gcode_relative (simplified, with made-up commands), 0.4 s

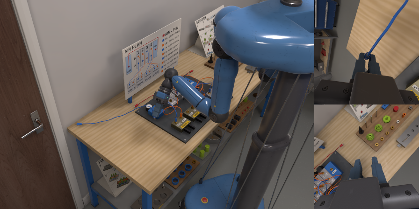R 572 -176 365, 56 -10 -82, -15 -99 2, 24. L 243 458 191, -40 51 -77, 55 -54 -64, 11. Base. Camera -840 854 1279, 70 -26 -66, -33 -94 2

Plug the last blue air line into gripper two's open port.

T2 G91 G1 X68.3 Y-92.0 Z32.7 A2.3 B-20.1 C-8.0 S0.5
